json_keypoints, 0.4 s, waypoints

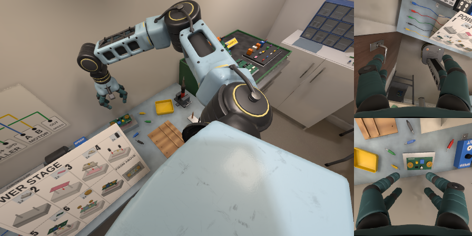R 540 -276 1028, 7 -3 -100, 46 89 0, 50, tips 19 -34 131, 19 33 131, -19 33 131, -19 -33 131. L 412 410 1269, 0 0 -100, 0 -100 0, 112, tips 19 66 131, 19 -66 131, -19 -66 131, -19 66 131. Base. Head -60 56. Camera 90 -61 1496, 28 -49 -83, -86 -50 0
{"right": {"points": [531.4, -272.1, 1147.7, 523.5, -307.3, 1028.0, 555.9, -244.8, 1028.2], "thumb": [18.7, -33.6, 130.9], "index": [18.6, 33.0, 130.8], "middle": [-18.6, 32.5, 131.1], "ring": [-18.6, -32.6, 131.2]}, "left": {"points": [412.0, 410.5, 1388.7, 411.7, 344.5, 1268.7, 411.7, 476.2, 1268.6], "thumb": [18.6, 66.1, 131.0], "index": [18.6, -66.1, 131.0], "middle": [-18.6, -66.1, 131.0], "ring": [-18.6, 66.1, 131.0]}, "base": [0.0, 0.0, 0.000], "head": [-1.045, 0.974]}

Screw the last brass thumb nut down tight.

{"done": true}
